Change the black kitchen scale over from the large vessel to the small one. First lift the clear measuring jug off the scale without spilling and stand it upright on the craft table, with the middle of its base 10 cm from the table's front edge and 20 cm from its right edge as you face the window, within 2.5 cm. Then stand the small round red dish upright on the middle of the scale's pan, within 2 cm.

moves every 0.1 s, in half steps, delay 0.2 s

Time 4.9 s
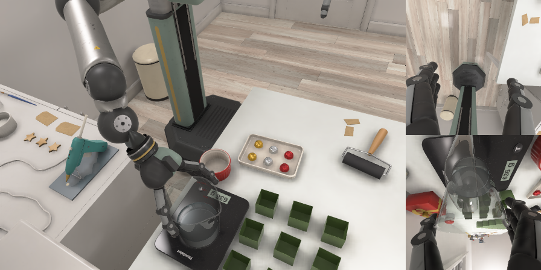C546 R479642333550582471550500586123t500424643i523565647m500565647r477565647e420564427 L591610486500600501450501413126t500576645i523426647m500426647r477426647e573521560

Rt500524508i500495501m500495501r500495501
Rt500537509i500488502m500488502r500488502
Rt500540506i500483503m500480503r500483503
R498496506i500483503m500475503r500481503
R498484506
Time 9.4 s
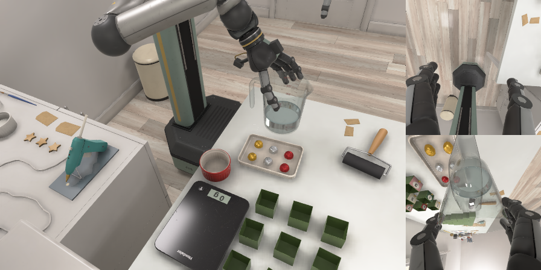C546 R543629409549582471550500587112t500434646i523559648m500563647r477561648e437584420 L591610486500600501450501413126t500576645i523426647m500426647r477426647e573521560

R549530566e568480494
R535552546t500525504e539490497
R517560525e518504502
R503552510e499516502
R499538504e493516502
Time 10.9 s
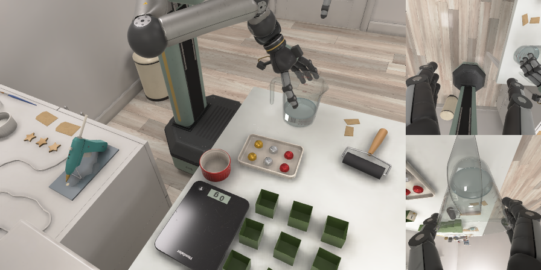C546 R560647428550582471550500587121t500427644i523562648m500566647r477564647e457585417 L591610487500600501450501413126t500576645i523426647m500426647r477426647e573521560

Rt500492496i500510496m500514494
Rt500495497m500506497r500506497
Rt500499498i500504498m500498500r500500499
Rt500502500i500502499
hold
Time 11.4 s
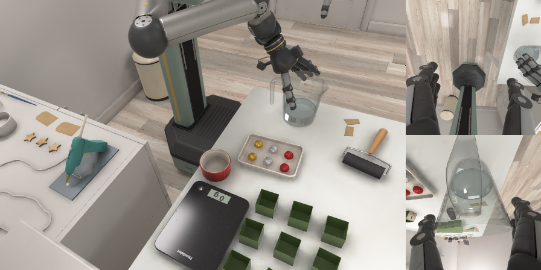C546 R560648428549582471550500587126t500417641i523578645m500584642r477581644e458585417 L591610486500600501450501413126t500576645i523426647m500426647r477426647e573521560

Rt500501501
R496492505t500500501
R491486507
R481470512
R468452519
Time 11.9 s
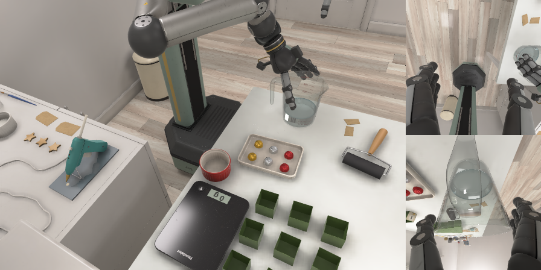C546 R559647428549582471550500587126t500418641i523579644m500580643r477580643e458585417 L591610486500600501450501413126t500576645i523426647m500426647r477426647e573521560

R449436518e468452495
R433430511t500502501i500498501m500498501r500499501e444440497
R424452482499496502500t500505503i500495503m500495503r500496503e410460509
R415480452501488504500t500508503i500491503m500491503r500492503
R417506435502478505500t500511503i500494502m500489502
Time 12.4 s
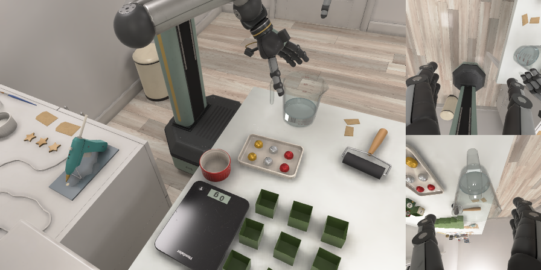C546 R549634431550582471550500587126t500419642i523579644m500580644r477580644e449576417 L591610487500600501450501413126t500576645i523426647m500426647r477426647e573521560

R422516433500470506500i500496501m500496501r500494501
R427518435499466508500i500496500m500497500r500495500
R434520441499464508500t500498500i500497501m500497501r500497501
R440520447499464508500t500495499i500500499m500499500r500499500
R440520447499464508500t500501500i500499500m500499500r500499500
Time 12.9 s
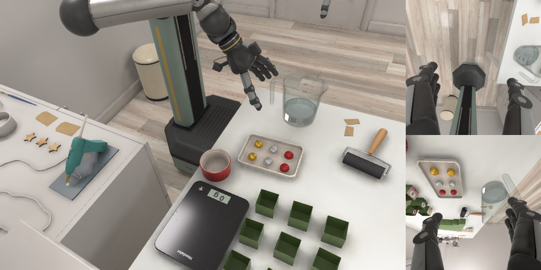C546 R527635415550585482530502595122t500430645i523570647m500570647r477570647e417570428 L591610486500600501450501413126t500576645i523426647m500426647r477426647e573521560

R441518450499464508500t500511503i500495501m500495501r500494501
R441518450499464508500t500501500i500499500m500500499r500500499e495504502
R443518451499464508500t500500499m500501500r500501500
R443518451499464508500
R440522447499464510500m500501500r500501500
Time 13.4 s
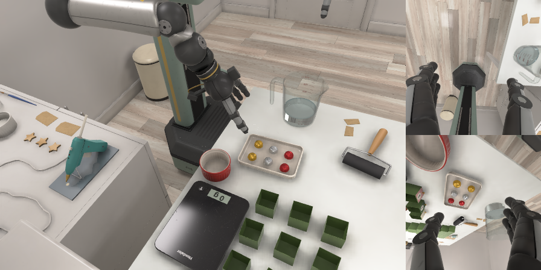C546 R510641401547588499496503600115t500433647i523566647m500565647r477565647e409568433 L591610486500600501450501413126t500576645i523426647m500426647r477426647e573521560

R439522445499464510500
R435522444499466508500
R432524440499468508500
R441520450498476506500
R457514466499484504500
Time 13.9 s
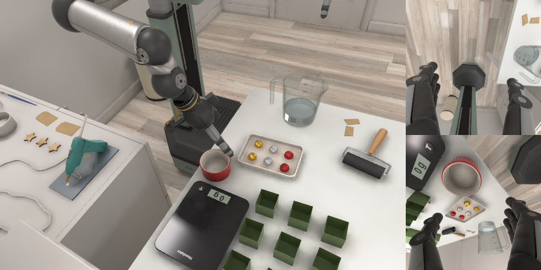C546 R493648386538592514463501593119t500430645i523568647m500568647r477568647e415569429 L591610486500600501450501413126t500576645i523426647m500426647r477426647e573521560

R475504485499492504500
hold
hold
hold
R499498502
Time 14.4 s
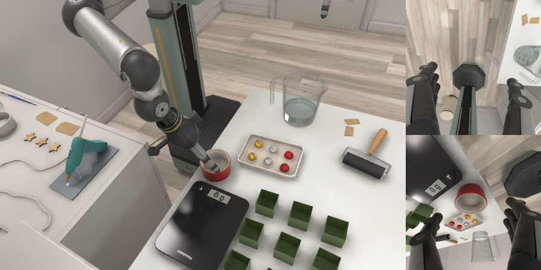C546 R483651378532593519451500587119t500430645i523568647m500568647r477568647e420571426 L591610486500600501450501413126t500576645i523426647m500426647r477426647e574521560

hold
R499498502
R501500498
hold
hold
hold
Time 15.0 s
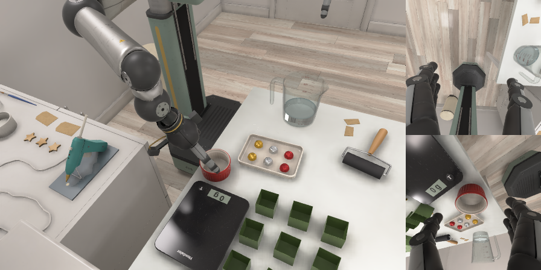C546 R483651377532593518451500587119t500430645i523568647m500568647r477568647e421572426 L591610486500600501450501413126t500576645i523426647m500426647r477426647e573521560

R506518506
R515540512t500502500i500499500m500499500r500499500
R523558514t500506500i500495500m500495500r500496500
R523564514t500509500i500492500m500492500r500492500
R519552513t500511500i500490500m500490500r500490500
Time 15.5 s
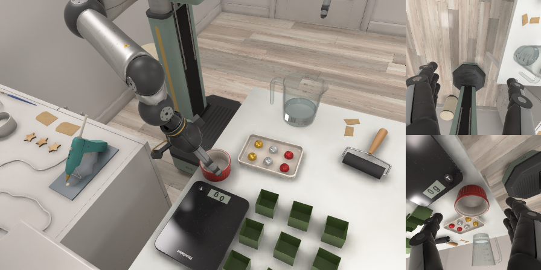C546 R485656378532593519451500587119t500431645i523568647m500567647r477567647e422572425 L591610487500600501450501413126t500576645i523426647m500426647r477426647e573521560

R511536510t500509500i500490500m500490500r500489500
R504516506t500506500i500489500m500489500r500489500
Rt500505500i500489500m500489500r500489500
Rt500506500i500490500m500490500r500490500
Rt500507500i500496500m500496500r500496500
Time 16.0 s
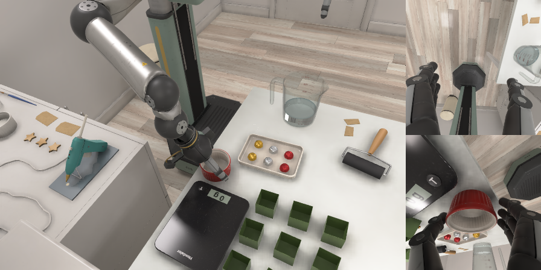C546 R489669380532593519451500587092t500443645i523554647m500553647r477553647e424575424 L591610486500600501450501413126t500576645i523426647m500426647r477426647e573521560

Rt500497500i500501500m500501500r500501500
Rt500509501i500495500m500494500r500495500
R499498504t500523499i500488499m500486499r500488499
Rt500535496i500482498m500480498r500482498
Rm500480498
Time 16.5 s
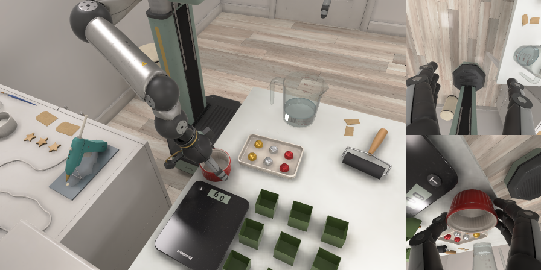C546 R489669380532593518451500587083t500447646i523544647m500547647r477545647e424575424 L591610486500600501450501413126t500576645i523426647m500426647r477426647e573521560

Rt500535494i500482498m500475497r500479497
Rt500532495i500483498m500476497r500480497
R501496504t500529496i500485498m500478498r500482498
Rt500526497i500486498m500479498r500483498
Rt500525498i500488499m500481499r500485499
Rt500523499i500489499m500482499r500486499
Rt500522499i500490499m500483499r500487499
R499488504t500520499
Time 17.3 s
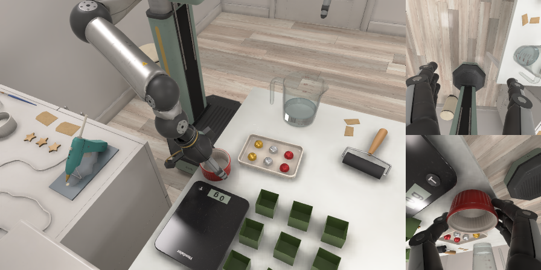C546 R489669380532593519451500587080t500448645i523541647m500547647r477543647e424575424 L591610486500600501450501413126t500576645i523426647m500426647r477426647e573521560

R499474504m500484499r500488499
R499458502i500491499
R499444504
R499444504t500520499
R499454502
R499472502t500519499r500491499
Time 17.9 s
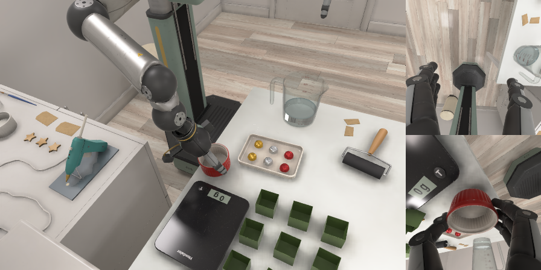C546 R489661380532593518451500587080t500448645i523541646m500547647r477542647e422573425 L591610486500600501450501413126t500576645i523426647m500426647r477426647e574521560

R499488504t500518500m500485499r500492500
Ri500492500
Rt500517500r500493500
Rr500493499
R498496493501502498500
R494496475501510498500
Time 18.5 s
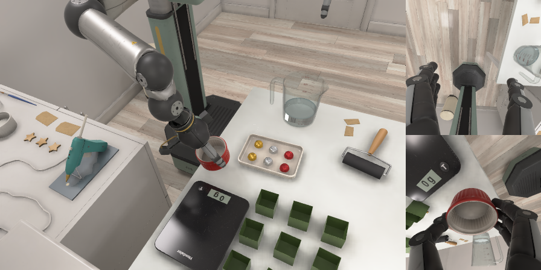C546 R489655380532593518451500587081t500448645i523542647m500547647r477541647e421572425 L591610486500600501450501413126t500576645i523426647m500426647r477426647e573521560

R489496458500518500500
R487496447500526500500
R488494443498532499500
R487494447498536499500
R489494452500534500500
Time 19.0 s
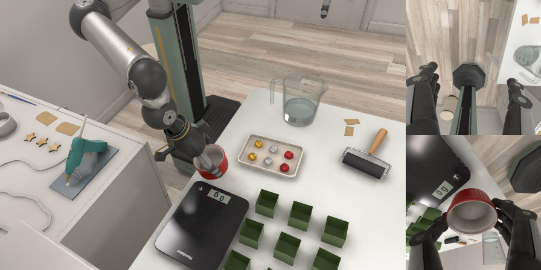C546 R487655371535593515462499593081t500448645i523542647m500547647r477541647e425574424 L591610486500600501450501413126t500576645i523426647m500426647r477426647e574521560

R490494454500534500500
R490496454500534500500
R488496454498534499500
R489494452498536499500
R487494451500536500500
